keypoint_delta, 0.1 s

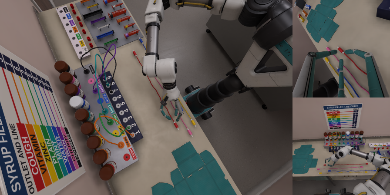R 198 722 90, 28 76 -59, -46 64 61, 32, tips 0 -23 200, 19 11 200, -19 11 200. Base. Camera 784, 6 96 26, 100 -7 0

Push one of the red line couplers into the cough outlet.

R497519501505492496521491492i500500500m500500500 B500500500
